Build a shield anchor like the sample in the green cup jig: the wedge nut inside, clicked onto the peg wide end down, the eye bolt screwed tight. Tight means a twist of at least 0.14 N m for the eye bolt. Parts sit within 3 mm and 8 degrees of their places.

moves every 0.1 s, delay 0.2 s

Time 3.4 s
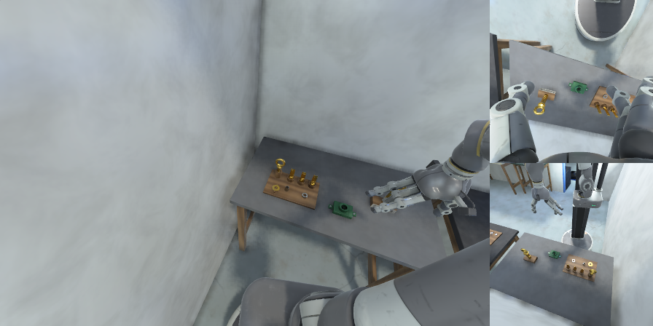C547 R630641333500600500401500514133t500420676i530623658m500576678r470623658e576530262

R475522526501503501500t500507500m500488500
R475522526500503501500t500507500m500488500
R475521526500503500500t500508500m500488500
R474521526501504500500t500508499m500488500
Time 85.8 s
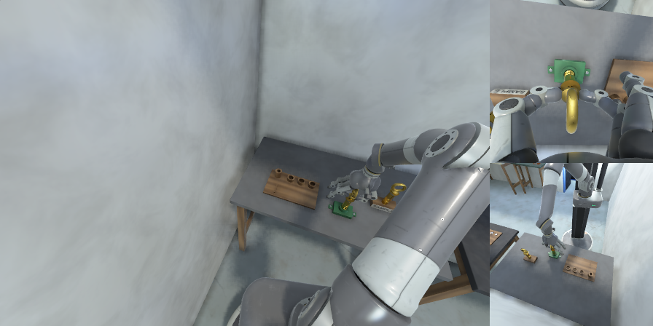C547 R624697378496600501406496534026t500473658i530595676m500522660r470594677e598562309

R500499499
hold
R500499500
R500500500t500507497m500489495
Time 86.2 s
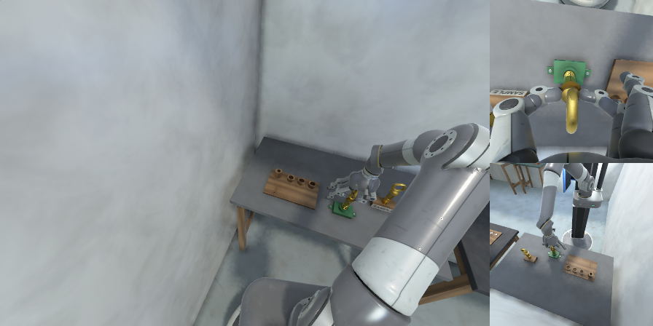C547 R624697378496600501406496534026t500473658i530595676m500522660r470594677e598562309

R500499500t500502499m500496499
R500498500t500499500m500501500
Rt500498500m500502500
R500497500t500497499m500503499
R500494500499500498500t500496500m500503499
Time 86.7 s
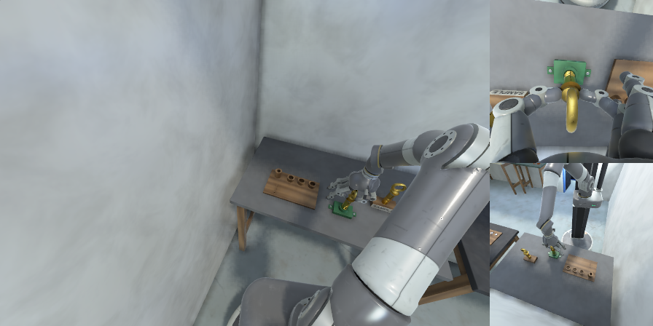C547 R624697378496600501406496534029t500472658i530595676m500524661r470594677e598562309

R501491500498500496500t500490503i500514493m500512503r500515492
R499489500t500488511i500520489m500520516r500517491
R497488500t500484517i500520488m500519517r500517490
R497488500500502500500t500489514i500515489r500516489
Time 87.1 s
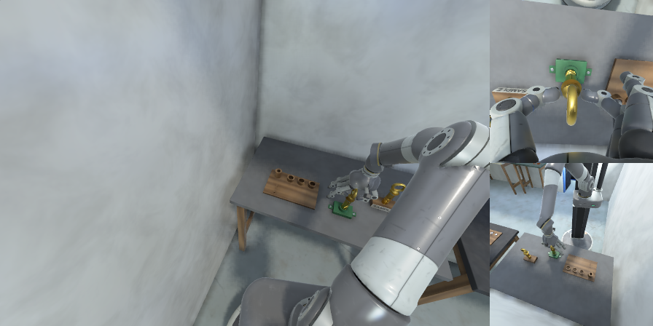C547 R624694378500600500406500534044t500465659i530603673m500532663r470602673e595560309

R496488499500505500500i500510492m500503504r500513490
R494489497500508500500i500507494r500509492
R493489496500512500500
R490492497500516500500t500500499r500505496
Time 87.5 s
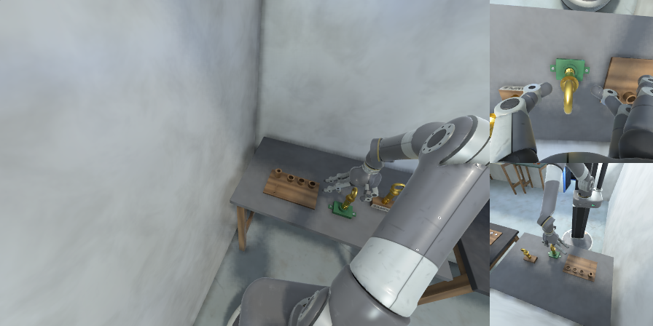C547 R623689378500600500408500539074t500450677i530622660m500548678r470621660e592556307

R486494500500520500500r500505496
R483495506499524500500i500501499
R483495512499528500500
R486496522500532500500
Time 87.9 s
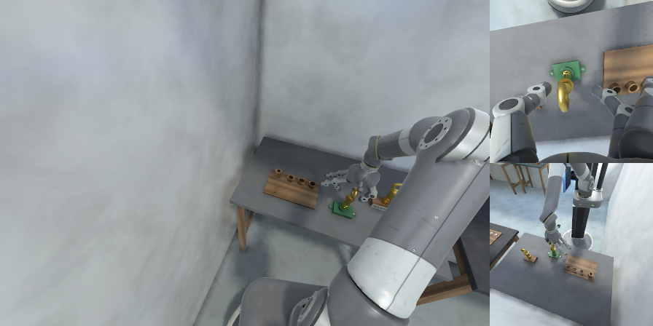C547 R618686377500600500419500558074t500451676i530624658m500547678r470622659e588553307

R492497532500534500500
R507499538500537500500t500502500
R521500537500536500500
R531501525501523500500t500503500
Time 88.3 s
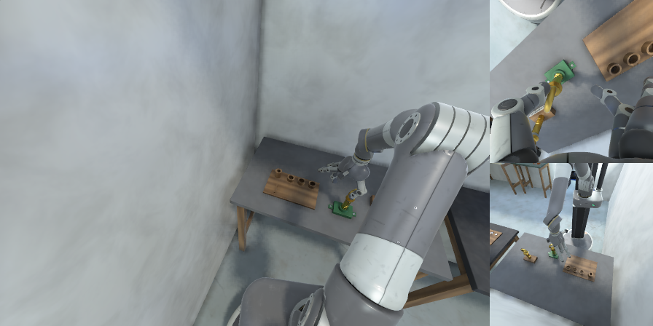C547 R613684388500600499462500593076t500448676i530625657m500547678r470625657e581558317

R534501511501508500500
R532500492
R525500478
R509500469
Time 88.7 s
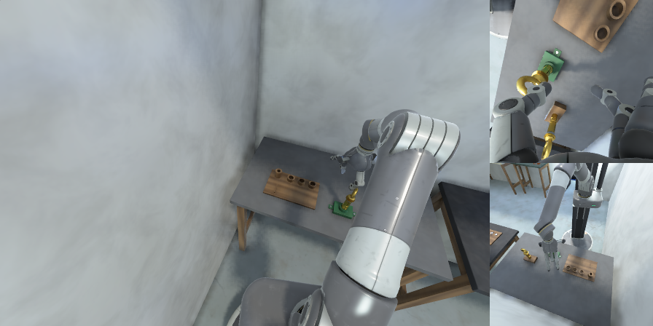C547 R624684397500600499491501600073t500451676i530625657m500547678r470625657e584565322

R493500468
R477500477t500498500
R468500491t500497500
R469501508
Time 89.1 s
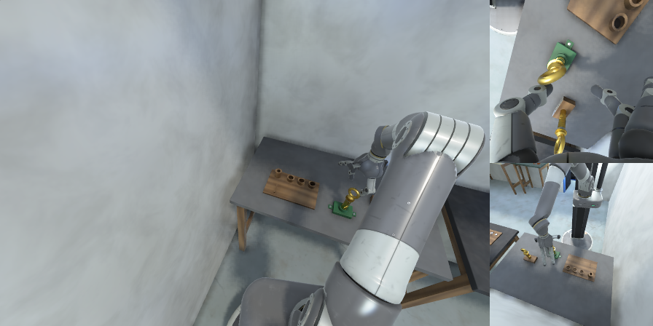C547 R628684385500600500490500600071t500453676i530625657m500547678r470625657e585558315

R477501522t500498500
R492501530
R507501531
R522500522t500502499
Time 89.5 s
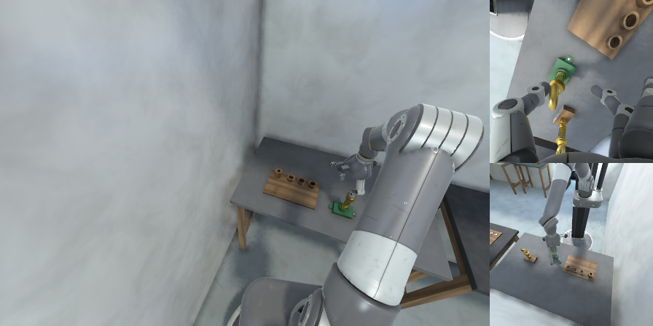C547 R616684390500600500490500600076t500448676i530625657m500547678r470625657e580559319

R531500508
R532500490t500502500
R524501476
R508500469
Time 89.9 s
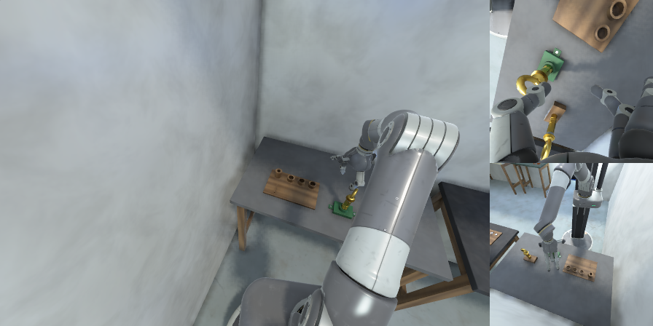C547 R626685397500600499490501600073t500451675i530625657m500547678r470625657e586566321

R491500469
R476500479
R468500492t500498500
R470500510
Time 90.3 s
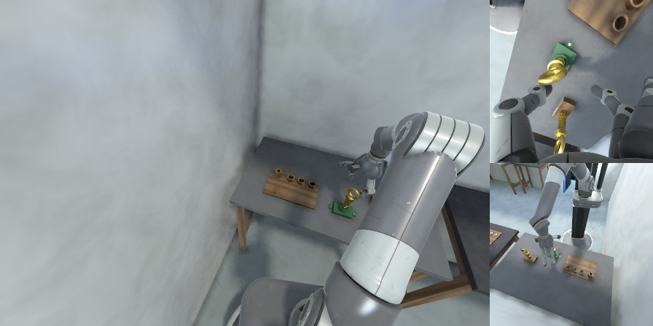C547 R627685385500600500490500600073t500452676i530625657m500547678r470625657e584558315

R478500523t500499500
R494501531
R510501530
R524501520t500502500
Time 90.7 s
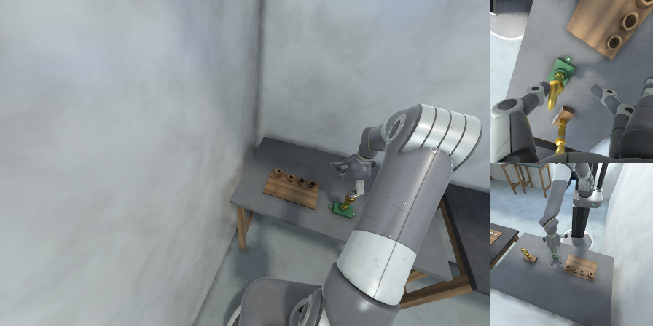C547 R616685390500600500490500600076t500448676i530625657m500547678r470625657e581560319

R532501506t500503500
R531500489
R523500475
R506500468
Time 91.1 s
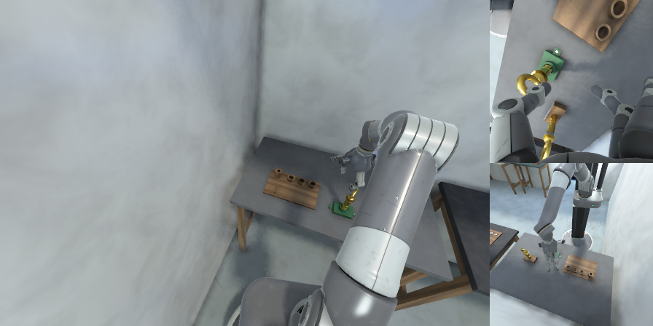C547 R626685396500600499490501600073t500451676i530625657m500547678r470625657e586566321

R489500469
R475500480t500498501
R468500495e488487495
R471501512
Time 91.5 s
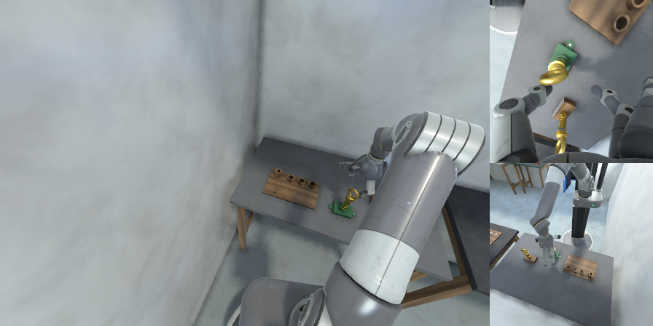C547 R627686384500600500490500600072t500452676i530625657m500547678r470625657e584558315

R480501524t500499500
R495501531
R511500530t500501499
R526500518
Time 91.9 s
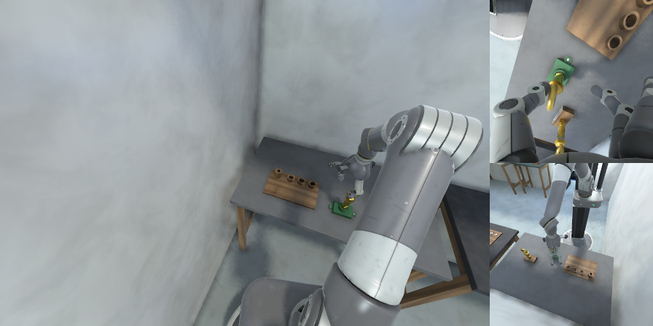C547 R616686390500600500490500600076t500448677i530625657m500547678r470625657e581560319

R533501504t500503499
R530501487
R520500474
R504500468
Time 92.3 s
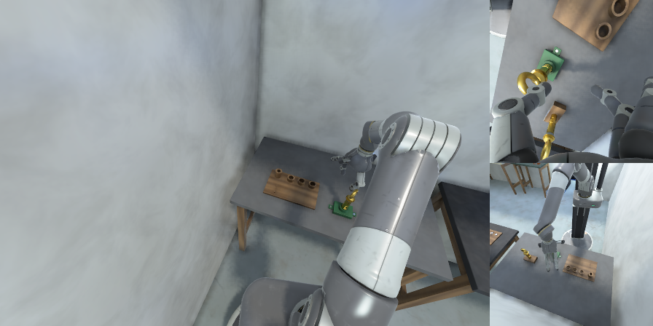C547 R627686396500600499490501600073t500451675i530625657m500547678r470625657e587566321

R488500469t500498501
R478500480
R476500491t500498501
R481500500t500499500
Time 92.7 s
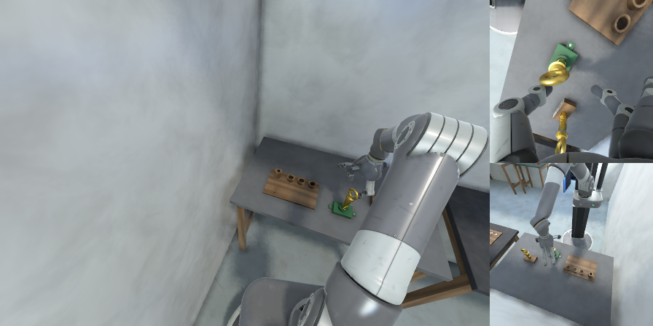C547 R627686384500600500490500600073t500451676i530625657m500547678r470625657e585558315

R488500503
R496500501
R502500499
R503500499
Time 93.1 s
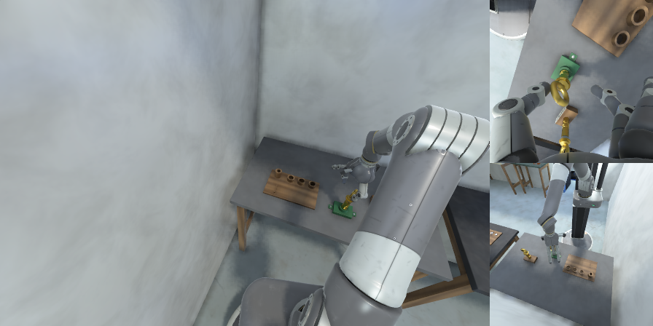C547 R620686383500600500490500600075t500449676i530625657m500547678r470625657e583556315

Rt500501500
hold
hold
R504501497500499500500t500507492m500492489
R507502495500497500500t500511487m500488484
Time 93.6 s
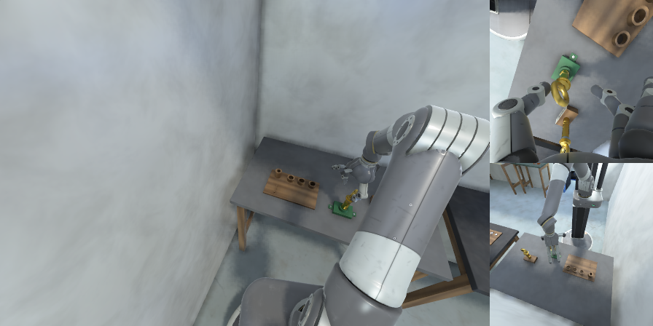C547 R621686383500600500490500600075t500449676i530625657m500547678r470625657e583557314

R507504495500496500500t500513483m500488484
R505506496500496500500t500511488m500490492
R503508496500496500500m500490497
R503508496500496500500t500504497m500494499
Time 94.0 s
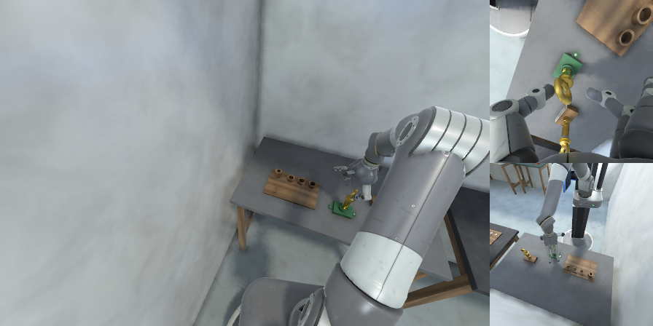C547 R623688381500600500486500599048t500462662i530625657m500533661r470625657e585557314

R503508496500497500500t500503500m500495500
R501508496500497500500t500503501
R500505496500496500500t500505502m500498500
R500502496500496500500t500505500i500499501m500498499r500499500
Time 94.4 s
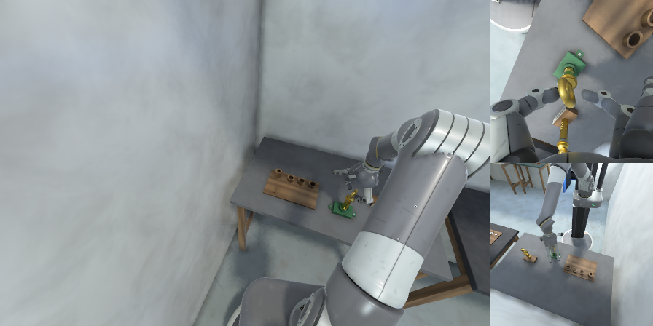C547 R624691380500600500480500598034t500469657i530625657m500525660r470625657e587559314

Rt500503500i500501500m500499500r500500499
Rt500501499i500499501m500496498r500499501
Rt500503499i500495505m500492497r500496503
Rt500501500i500499500m500501500r500501500
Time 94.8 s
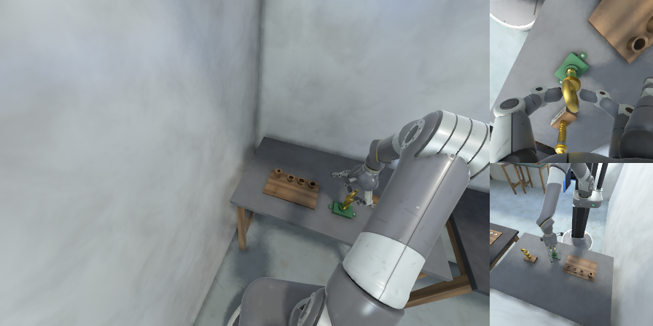C547 R624692378500600500476500597027t500473658i530625656m500524660r470624657e588559314

Rt500500501i500502498
Rm500505502
R500500500500501500500
R500500499500508500500
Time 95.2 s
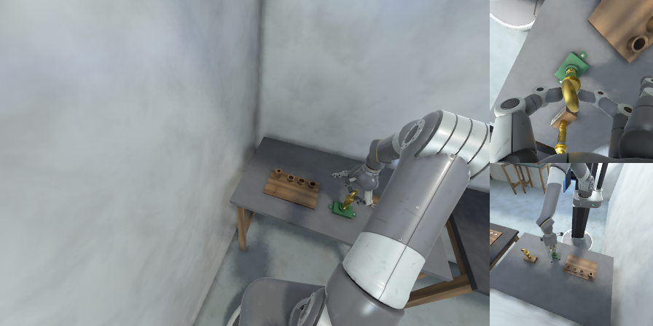C547 R624692378500600500476500597025t500474658i530623658m500523659r470625657e588559314

R500500500500517500500
R500499500500530500500
R500499500500541500500
R500500500500545500500
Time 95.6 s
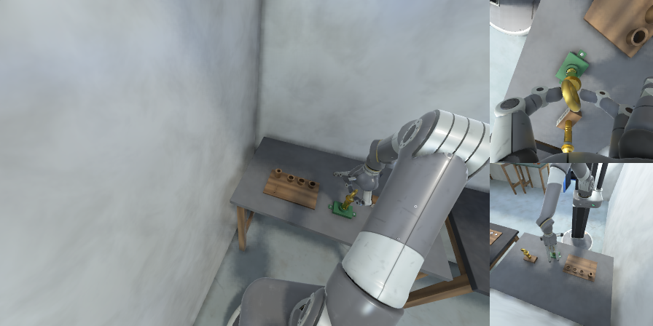C547 R624692378500600500495500600027t500474658i530625657m500524660r470624658e585558315

R500500500500546500500
R501500500500546500500
R501500499500546499500
R500500499500546499500
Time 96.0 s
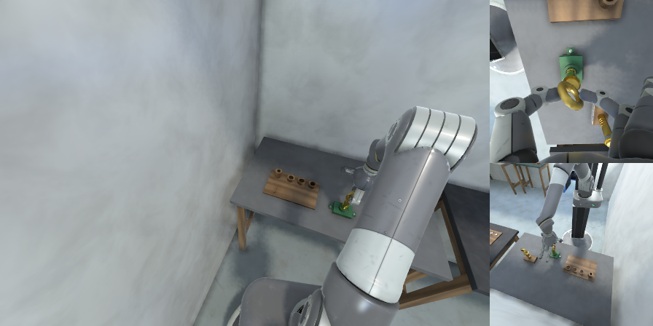C547 R625692378499600500561500579027t500474658i530624657m500524660r470624658e579559319

R500500499500546500500
R500500499500546500500t500500499
R500500500500546500500
R499500500500546500500
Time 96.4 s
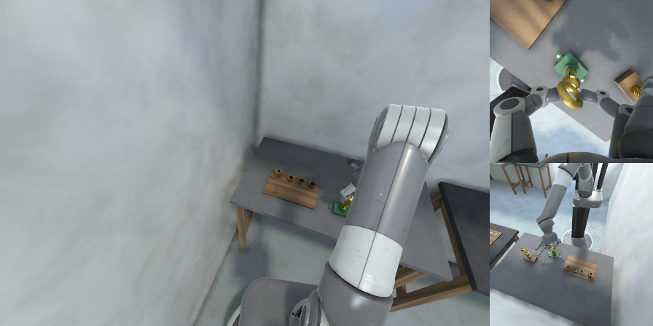C547 R625692378500600500598500519028t500473658i530624657m500524660r470624658e572560323

R500500500500546500500
R500500499500546500500t500501500
R500500499500544500500
R500500500500537500500
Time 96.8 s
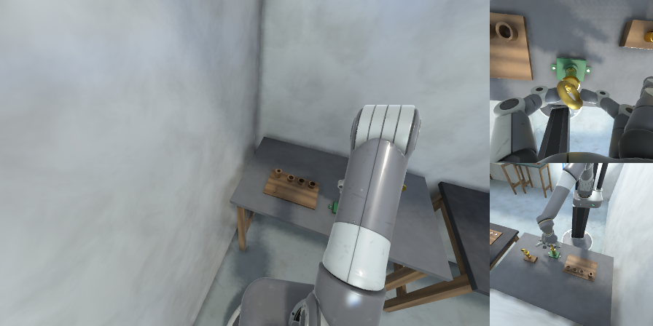C547 R625692378500600500586500450028t500473657i530624657m500524660r470624658e565562327

R500500500500530500500
R501500500499523500500
R501500500499517500500m500499500
R501500500500512499500t500502500
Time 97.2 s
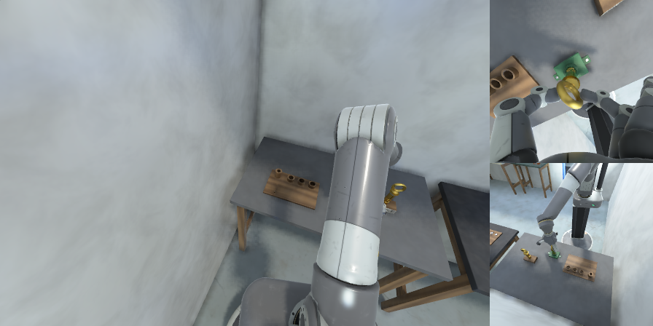C547 R624692378500600500548501412029t500473658i530624657m500525660r470624658e560564331

R502500499500510499500
R502500499500508500500m500498499
R502501499500506500500
R502501499500504500500m500497499
